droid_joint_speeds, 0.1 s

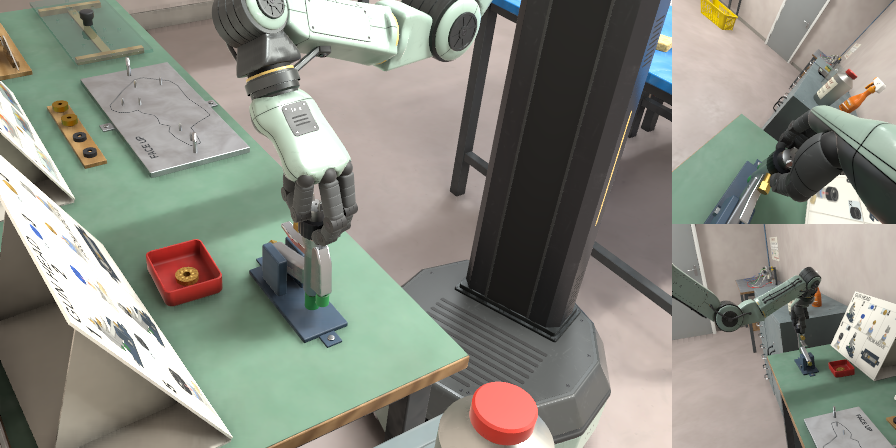R joints 11 37 73 38 -103 -73, 692 8 171, -1 0 -100, 28 96 -1, 35, tips 18 29 148, 31 83 150, 8 82 149, -13 48 74. Torso joints 684. Base. Camera 1302 503 747, -64 -48 -60, -63 77 5

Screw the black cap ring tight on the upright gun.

[-0.07, -0.53, 0.93, -0.49, 0.57, 1.43, 0.82, 0.000, 0.000, 0.000, 0.000, 0.000, 0.000, 0.000, 0.000, 0.000, 0.000, 0.010, -0.016, 0.000, 0.000, 0.000, 0.00]
